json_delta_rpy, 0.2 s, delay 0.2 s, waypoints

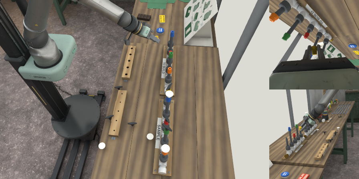R 644 117 204, 70 19 -69, -60 68 -42, 20. Camera 700 -746 959, -13 57 -81, 99 15 -5

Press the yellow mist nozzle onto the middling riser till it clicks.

{"arm": {"position": {"x": 15.9, "y": 43.4, "z": 8.2}, "rotation": {"roll": 13.7, "pitch": 4.7, "yaw": -9.9}, "grip": 0.00}}
